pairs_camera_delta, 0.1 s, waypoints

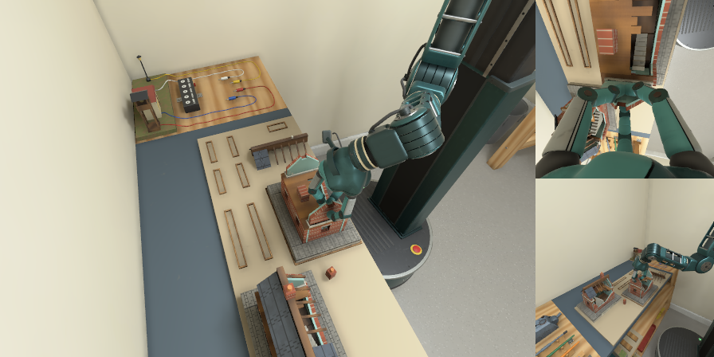R 131 58 638, -14 63 76, 97 25 -3, 5, tips 0 -7 150, 5 3 151, -17 10 152. Base. Camera 705, -4 -60 -80

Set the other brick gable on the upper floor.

position x=+2 y=+0 z=+1 rotation rx=-0.2 ry=+0.2 rz=+0.1 grip=+15 thumb thumb_x=+0 thumb_y=+19 thumb_z=-13 index index_x=-27 index_y=-16 index_z=-24 middle middle_x=+31 middle_y=-17 middle_z=-22 | base forward=+0 left=+0 turn_left=+0.0
